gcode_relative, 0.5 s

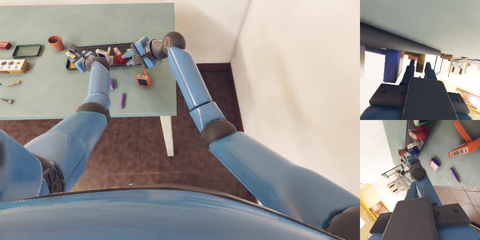R 597 285 192, 14 83 -53, -30 -47 -83, 20. L 690 608 53, 41 84 -34, -90 44 1, 28. Camera 93 9 733, 45 7 -89, 15 -99 0

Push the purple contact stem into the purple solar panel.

T2 G91 G1 X-17.4 Y-23.4 Z40.2 A-2.6 B-2.0 C1.7 S27.9
